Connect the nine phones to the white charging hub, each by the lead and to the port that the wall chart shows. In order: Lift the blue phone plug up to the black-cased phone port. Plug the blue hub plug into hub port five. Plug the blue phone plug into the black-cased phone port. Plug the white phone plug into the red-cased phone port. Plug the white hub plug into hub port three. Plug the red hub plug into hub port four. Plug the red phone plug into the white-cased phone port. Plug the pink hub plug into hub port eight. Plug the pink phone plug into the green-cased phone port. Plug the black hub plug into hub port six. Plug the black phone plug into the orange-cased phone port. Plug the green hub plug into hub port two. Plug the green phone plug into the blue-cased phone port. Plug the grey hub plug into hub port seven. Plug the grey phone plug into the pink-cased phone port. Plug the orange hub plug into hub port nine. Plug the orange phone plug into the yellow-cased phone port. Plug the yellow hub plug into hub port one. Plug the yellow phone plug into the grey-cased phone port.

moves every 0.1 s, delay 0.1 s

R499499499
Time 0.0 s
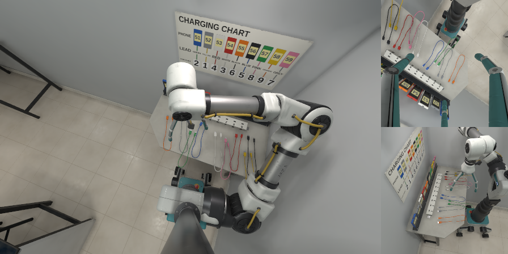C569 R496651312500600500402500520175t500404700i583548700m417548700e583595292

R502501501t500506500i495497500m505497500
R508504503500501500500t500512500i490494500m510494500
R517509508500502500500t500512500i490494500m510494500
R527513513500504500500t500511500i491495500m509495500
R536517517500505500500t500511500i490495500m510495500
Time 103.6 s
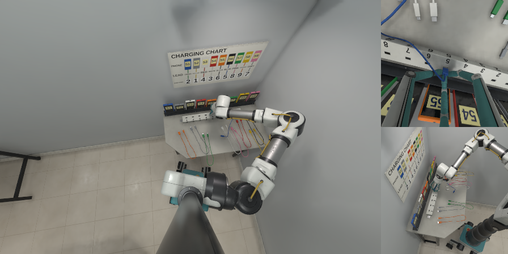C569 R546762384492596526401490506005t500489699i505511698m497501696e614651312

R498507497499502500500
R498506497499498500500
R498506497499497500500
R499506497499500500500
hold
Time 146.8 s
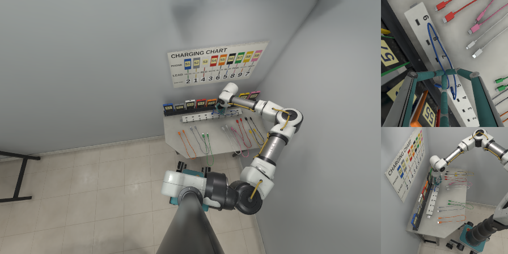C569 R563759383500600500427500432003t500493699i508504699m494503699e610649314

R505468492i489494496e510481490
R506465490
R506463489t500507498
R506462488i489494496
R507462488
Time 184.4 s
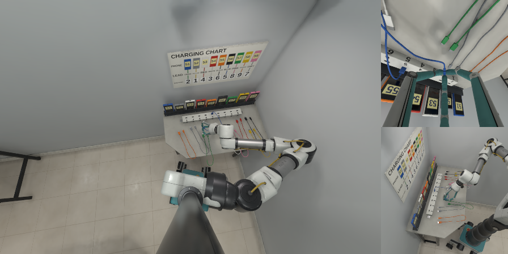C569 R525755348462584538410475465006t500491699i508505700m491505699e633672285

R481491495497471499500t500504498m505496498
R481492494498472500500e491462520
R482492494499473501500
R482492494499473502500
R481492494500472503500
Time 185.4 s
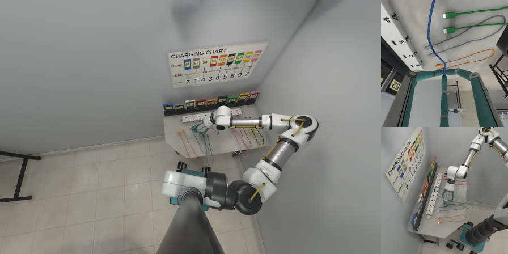C569 R507749341444583495466472410006t500491699i508505699m491505699e620646305

R461497489498477499500e465507530
R459497489498477499500e463509530
R458498489498477500500e460512529
R457497489498477501500
R457499488498477502500
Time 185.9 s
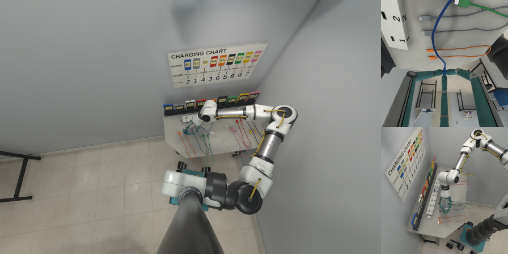C569 R491748335450583474499469405006t500491699i508505699m491505699e605649318

R458497488497478502500
R460497488497478502500i495496498m505498499e456520520
R459498489497478503500e454520518
R458498489497478504500e452519516
R457499488496478505500e448523514
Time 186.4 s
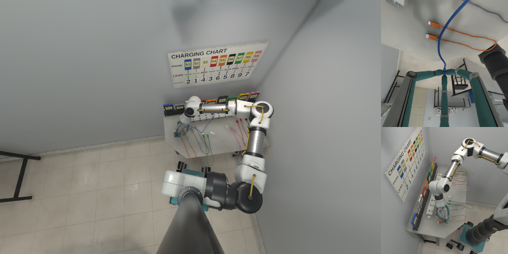C569 R474747329459579455531466411006t500491699i508505700m491505700e586658328

R457498488495478506500e447522511
R459499489495479506500
R462499490496481506500
R470499491497485505500
R478499493498490503500
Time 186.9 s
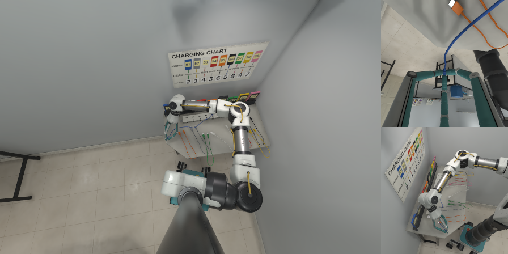C569 R458746323469573438560464428006t500491699i508505700m491505700e563667332

R488499496499494502500
R494499498
hold
hold
hold
Ri495495498m506498498
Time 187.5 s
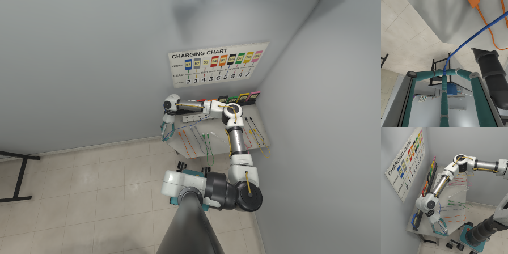C569 R455746322472571435566465434006t500491699i508505700m491505700e556670332

hold
R500500499
hold
hold
hold
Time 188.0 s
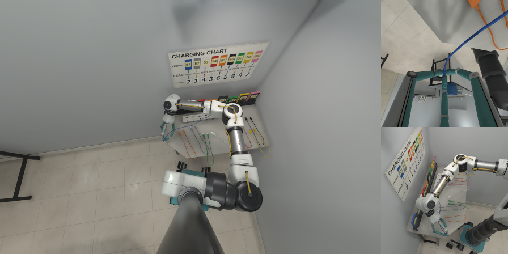C569 R455746322472571435566465433006t500491699i508505700m492505700e556670332

R502499497499502497500
R507499496497504494500
R514498494495507489500e506490501
R520497493494510485500e507485502
R524495492494512481500
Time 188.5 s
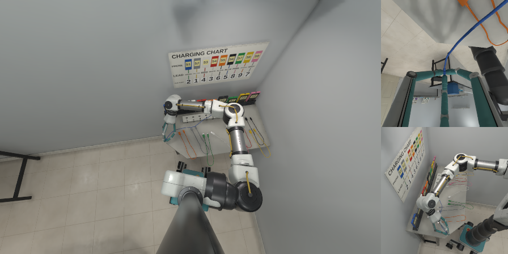C569 R458746320474571434559457431006t500491699i508505700m492505700e557669332

R526495492494513479500i494496497m505497497
R527495491494513478500
R528496492494513479500e509482501
R528496491493512480500e510483500
R530497492493512481500e510486500
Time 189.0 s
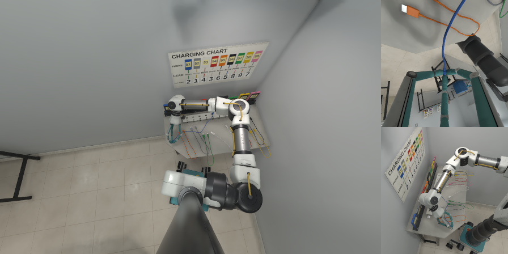C569 R470744317483571432529438427006t500491699i508505699m492505699e562661333

R533499493492511484500e518492498
R537501494491510487500e522498497
R540502495490509490500e525502496
R542503495489508491500e526505495
R542503495489508491500e527506494
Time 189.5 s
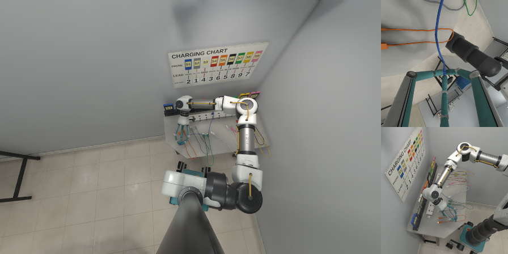C569 R486744314486565425503425434006t500491699i508505699m492505699e570657332

R542503495489507491500e527507493
R541503495489507491500m504496498e524507493
R541503496489507491500e522507493
R541503496489506491500e523506492
R542504496489506491500e522506492
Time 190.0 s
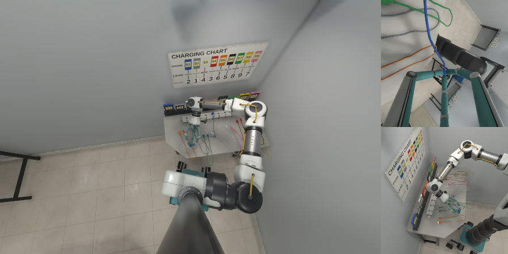C569 R505745312484554417486416448006t500491699i508505699m492505699e581659329

R542505495490506492500e523510491
R541506497491506493500e526517488
R540508499494505495500t500504499i495497498e529518485
R540511501496505497500e529515484
R540513503499505498500e527509485
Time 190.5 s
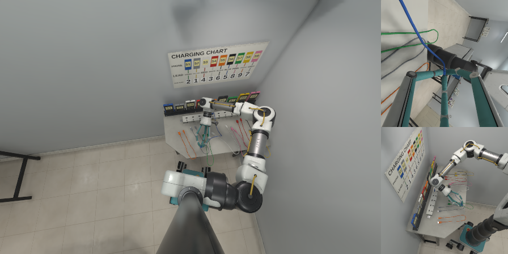C569 R523747311482545412473412461006t500490699i508505699m491505699e592664324

R540514503500505499500e525506486
R539514504500505499500e524505485
R539514504500505500500e521506486
R537515504500505500500e519506486
R535515503501504500500e517506487
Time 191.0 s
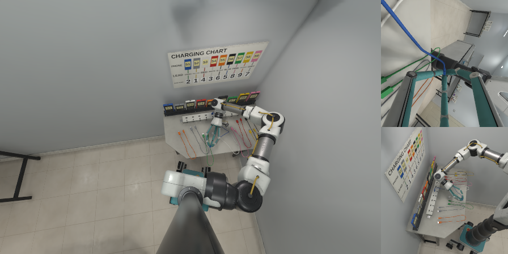C569 R539754313475544414469412464006t500490699i508505699m491505699e603667318

R528515502503503500500e514505489
R522515501505501501500e512505491
R516516501506501502500e510504492
R512516500506500502500
R509512500506500501500
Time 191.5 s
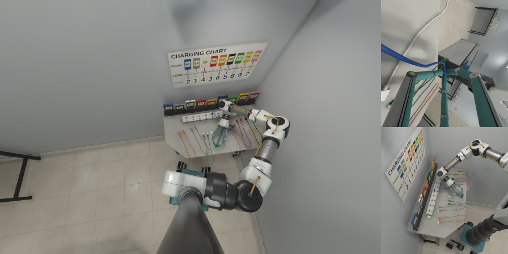C569 R550761314471548417469413461006t500490699i508505699m491505699e609669313

R505508500
R502504500503500500500
hold
hold
hold
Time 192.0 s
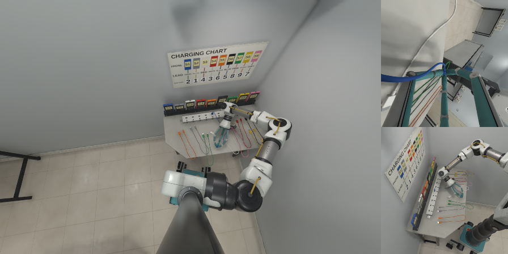C569 R552765315470552420470415456006t500490699i508505699m491505699e611670311

hold
hold
hold
R499498499
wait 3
R498497500502503501500
R497496502505506501500
R496492504511510502500i496496498m505497498
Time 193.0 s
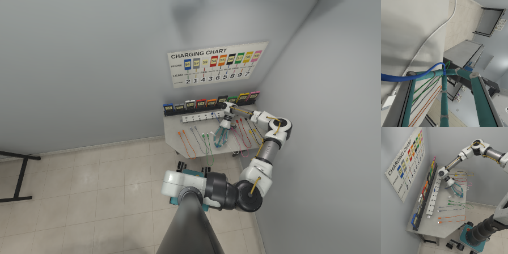C569 R552764315470552420470415456006t500490699i508505699m491505699e612669311

R494490506515514502500
R493488507518517502500e537477466
R492488507519518502500
R492489507520519503500t500506498i494496498m506496498
R491489507520519503500t500505498i495496498m505497498
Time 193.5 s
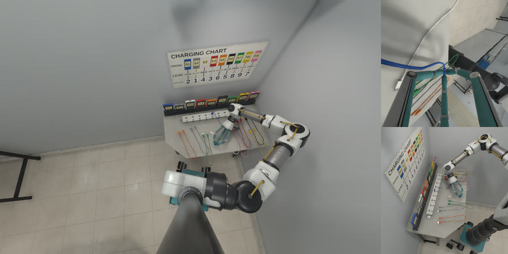C569 R549761319454566440463425446006t500490699i508505699m492505699e625661300

R491489507520520503500t500506498i494496498m506496498
R490489508519520502500i493495497m507495497
R490492509518521500500t500506498e522491458
R489494512516522498500e516489467
R489496514512523495500t500504499i496496499m505497498e511488477
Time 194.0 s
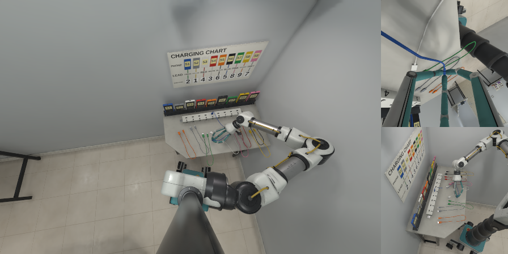C569 R544759326439577481445442439006t500491699i508505699m492505699e639655278

R488498516510524493500t500505499i495496499m506496498e507497482
R488499517508525493500t500504499i496496498m505497498e507508483
R487499517508526493500i495496498m505496498e506519484
R487500517509527494500t500505498i494495497m506496497
R486500518510527494500t500506498i493495497m507495497
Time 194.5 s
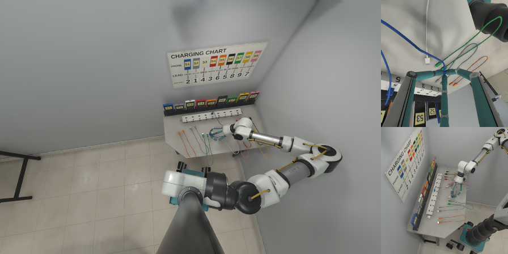C569 R540759335445583510423455454006t500491699i508505699m492505699e641656274

R486501519511528496500
R487501519511528497500
R487501519512527498500i493495497
R488501519512525499500
R488502519513524499500
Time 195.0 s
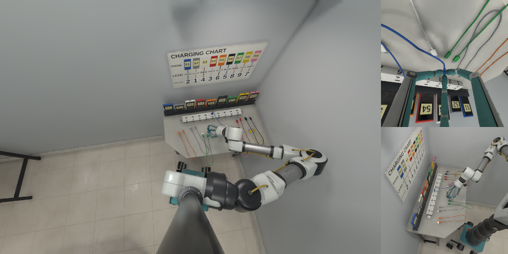C569 R536759345461583540408466483005t500491699i508505699m492505699e639673273

R488504518512523500500
R490508513510518501500
R493513508507512501500
R497517503504506500500t500504499i496497499m504497498e493516500
R498519501
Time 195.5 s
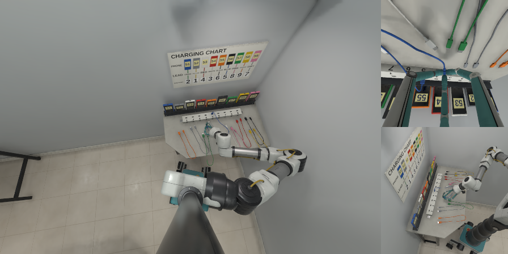C569 R533762353477575561406466506005t500491699i508505699m492505699e632690277

R499519500i495497498
R499518499
R499514499
R499510499
R498507499
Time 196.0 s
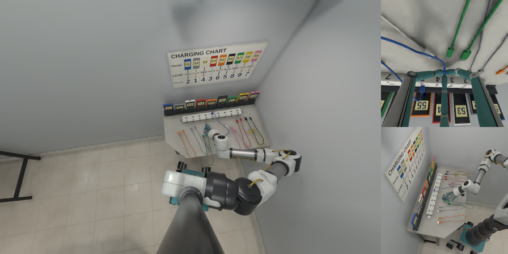C569 R533770354478574563406466507006t500491699i508505699m492505699e630694277

R498504499
hold
R499500500
hold
hold
Rt500502499i498498499m502498499
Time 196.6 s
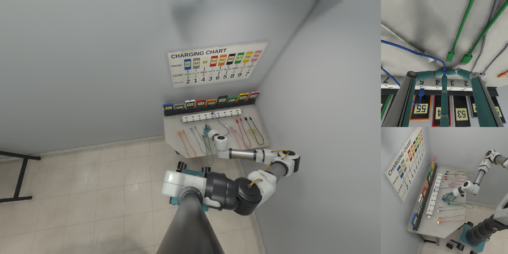C569 R533772354478574563406466507006t500491699i508505699m492505699e630695277

R499500499t500501500i500500501m500500501
Rt500499500i501500500m499501500
Rt500498500i501501500m498501500
Rt500497500i502501499m497501499
Rt500497500i502501500m497502500
Rt500494500i506503500m495503500
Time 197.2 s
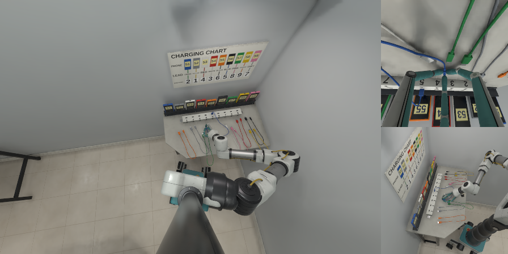C569 R533772354478574563406466507011t500488699i510506700m490506699e630695277

Rt500493500
Rt500493501m497502500
Ri503501500
Rt500495501i503501500
Rt500495501
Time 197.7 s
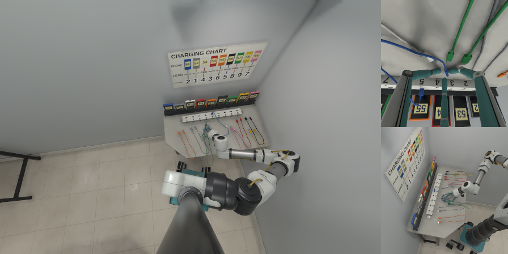C569 R533772354478574563406466507022t500483699i515509699m485509699e630695277

R499497500
R499494500t500497501i500499500m501499500
R499489500499500500500t500504499i493496498m507496498
R499485500498500499500t500512496i486492495m513492495
R498482502494500498500t500516495i482490493m517490493
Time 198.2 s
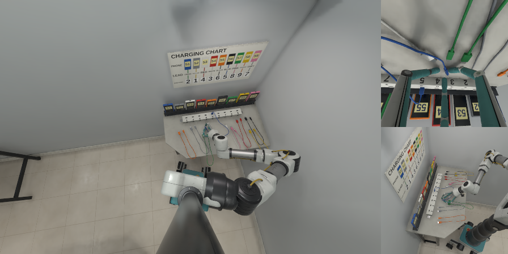C569 R533771354478575563406466507022t500481699i515508699m487508699e630694277

R498482505487500495500t500495502i507504502m492504502
R496483508480500493500t500490504i511507504e491464542
R496484510476499491500m490507504
R496487508477495490500
R497490505481489490500
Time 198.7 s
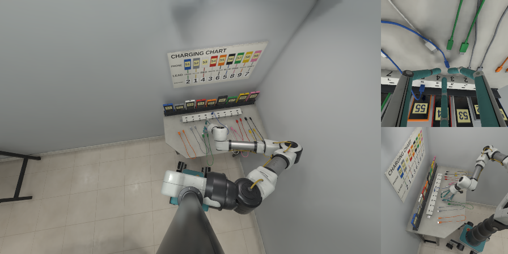C569 R533765356484587547404475513023t500482699i515509699m485508699e627684289

R498495502486483491500
R499497501488479492500
R499500502489477493500
R498499502489475493500
R498500502490476495500
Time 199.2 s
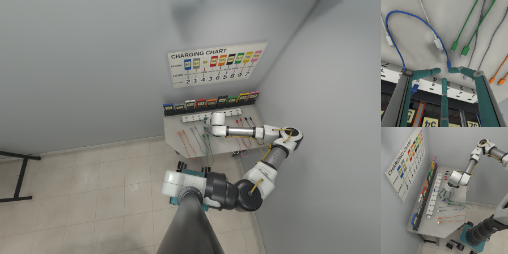C569 R533764356488597523401489493024t500482700i516509699m484509700e622671302

R498499501492480496500
R499500501494486497500
hold
R499499500499497499500
hold
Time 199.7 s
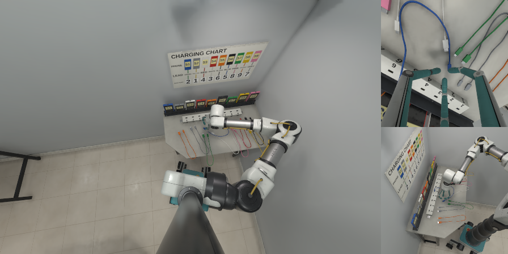C569 R533764355489599509406493468024t500482700i516509699m484509700e618666307

hold
hold
R499499499
hold
hold
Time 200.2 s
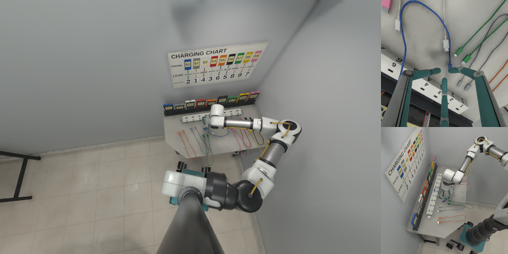C569 R533764355489599509406493467024t500482700i516509699m484509700e618666307

hold
hold
R496497496500498499500t500501500m501499500
R492494493499497498500t500508498i492495498m509494497
R489492490498495498500t500502500i499499501m502499500e494491507
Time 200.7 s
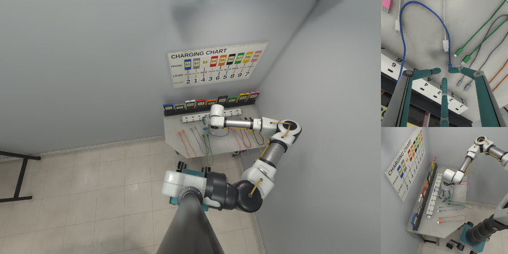C569 R533764355490599509406493466022t500483699i516509699m485509699e617665307

R489492491498495498500t500506498i493496498m507496498
R493495493t500497501i502502501m497502501
hold
hold
hold
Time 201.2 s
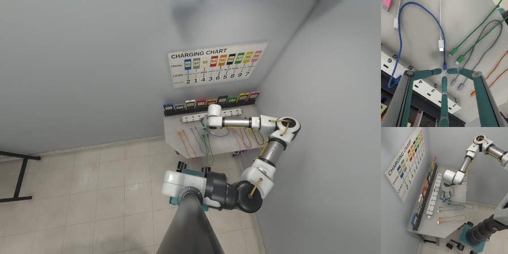C569 R530762352491599506408494462017t500484699i513508699m487507699e615663310

hold
R498507499500499499500
R498516499500498499500
R497524499500497500500
R497525499500497500500
R498521499
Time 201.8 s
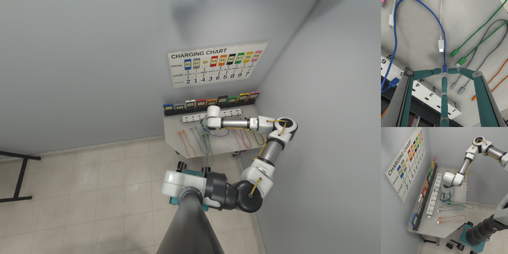C569 R530769352492599506409495459018t500484699i513508699m487508699e614667310

R499515499
R499510499
R499506499
hold
Rm500500501
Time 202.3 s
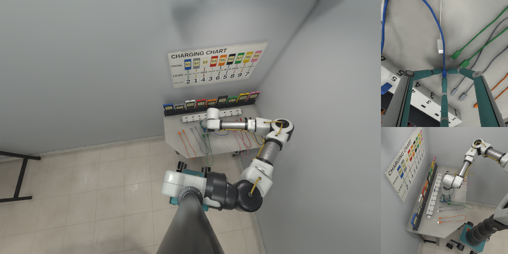C569 R529773352491599506409495458019t500484699i513508699m486508699e613669310

hold
Rt500505500i496497500m499501500
hold
Rt500505500i496497500
Rt500502499i497498499m505497499
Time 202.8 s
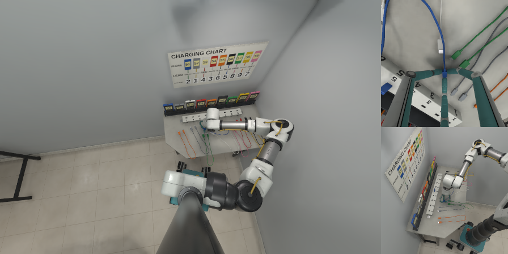C569 R530773352492599506409495458016t500487700i511507700m485509699e613670310

Rt500506497i492495496m511493497
Rt500508497i489493495m513492496
Rt500508497
hold
R500499499t500508497i489493496m510494497
R500495499m509495497
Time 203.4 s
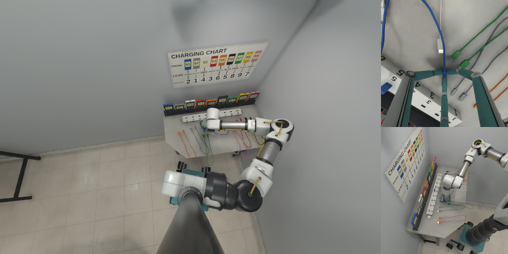C569 R529773352491599506409495458012t500488699i510506699m488507698e613670310

R500488499
R499479499
R499477499i490491496
R498483499
hold
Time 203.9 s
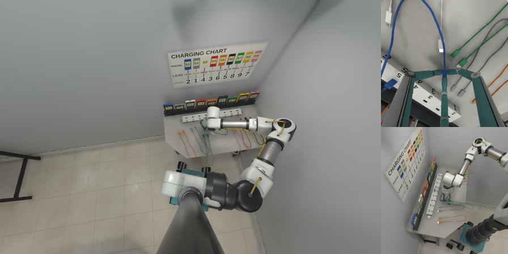C569 R530768352492599506409495458011t500489698i509507699m489506698e614667310

hold
R499499499
hold
R501496499t500507498i491491496m507497498
R504491500i492492496m506497498
R512480502501501500500t500506498i493492496
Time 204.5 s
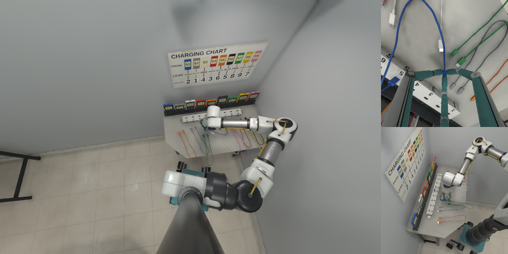C569 R530766352492599506409495459011t500488699i510506699m490506698e615665310

R521468504501503500500m505497498e519478485
R530461507502509500500m504498499e524475479
R536460511504517501500e528477473
R539464514505525502500t500506499i493492497e528483470
R541468517507530502500
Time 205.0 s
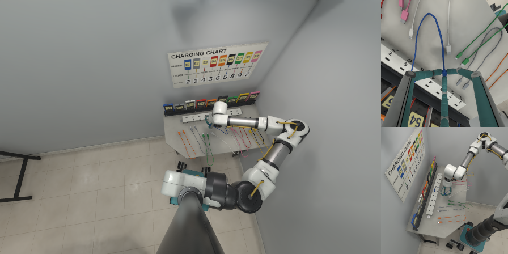C569 R539754354492599509406495467011t500488699i510506699m490506698e622658304

R542470518507532503500
R542471519508533504500
R540472521508532505500
R537474524507530505500t500507497m502498499
R528478529504524504500
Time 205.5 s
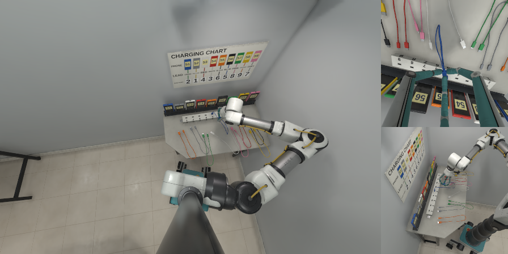C569 R558741364494597523401491512011t500488699i511505699m490506698e632654290

R517485535500515502500
R506491540497507500500t500506498e485493523
R500495543495502499500e479492532
R497495543495501499500e476494533
R496496543494500499500e473496534
